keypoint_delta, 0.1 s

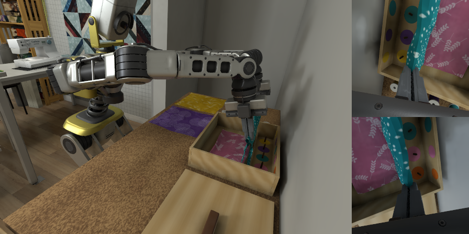R 243 302 501, 27 95 -14, 85 -30 -43, 2. L 331 301 677, 27 95 -13, -85 30 43, 2. Base. Camera 1241, 2 44 90, 100 -5 0

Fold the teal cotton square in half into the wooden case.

R497509501503499499496501503 L498509501502498497494501501
